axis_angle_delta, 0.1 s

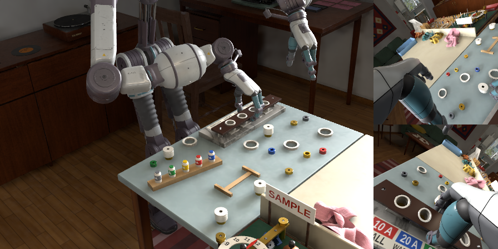R 539 -22 838, 1 -1 -100, 100 -1 1, 53, tips 22 21 153, 30 93 154, 6 94 155. L 663 121 1001, 0 0 -100, -94 35 0, 86, tips 21 14 152, 22 -130 153, 8 -55 93. Base. Camera 1504 -1176 1673, -65 57 -51, 68 73 -6

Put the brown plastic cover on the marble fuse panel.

right position: -0.1 0.0 -0.5; rotation: -0.15 -0.06 -0.99 0.1; gripper: 3.8; thumb: 0.1 1.7 -0.3; index: 0.0 -1.1 -0.2; middle: 0.0 -0.7 -0.2
left position: 0.0 0.0 0.0; gripper: 8.5; thumb: 0.0 0.0 0.0; index: 0.0 0.0 0.0; middle: 0.0 0.0 0.1
base: 0.0 0.0 0.0
